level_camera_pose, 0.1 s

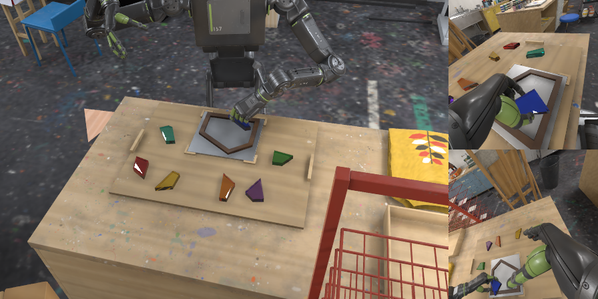R -327 702 1213, 77 57 -28, -53 34 -78, 96, tips 15 -12 123, 21 106 124, 4 106 125, -13 107 122, -28 104 102. L 13 1029 1194, -22 92 34, 84 0 54, 27, tips 16 -18 124, 15 -75 126, 6 -45 63, -10 -43 56, -22 -42 51. Base. Camera 1111, -3 71 70, 100 4 0
R418675553577557472447534422096t500500500i500500500m500500500r500500500l500500500 L503757548478592534584500554027t500500500i500500500m500500500r500500500l500500500 B500500500

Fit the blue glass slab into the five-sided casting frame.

L499757550484592537592500540012t502482497i502516496m500501501
